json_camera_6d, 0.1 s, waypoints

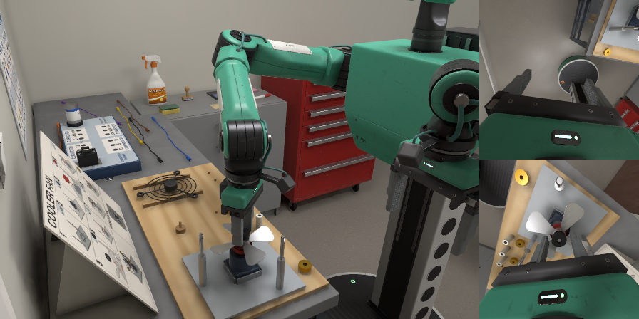R 7 151 779, -1 90 44, -38 41 -83, 44. L 282 98 576, 0 89 45, -45 -40 80, 110. Base. Camera 605, 1 -90 -44
{"right": {"position": [0.007, 0.151, 0.779], "rotation": [0.926, 0.171, -0.336, -0.377, 0.407, -0.832], "gripper": 0.044}, "left": {"position": [0.282, 0.098, 0.576], "rotation": [-0.892, 0.198, -0.406, -0.452, -0.401, 0.797], "gripper": 0.110}, "base": [0.000, 0.000, 0.000]}

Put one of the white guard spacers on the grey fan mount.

{"right": {"position": [0.006, 0.150, 0.779], "rotation": [0.926, 0.171, -0.337, -0.378, 0.407, -0.832], "gripper": 0.044}, "left": {"position": [0.282, 0.098, 0.576], "rotation": [-0.892, 0.197, -0.406, -0.452, -0.400, 0.797], "gripper": 0.110}, "base": [0.000, 0.000, 0.001]}
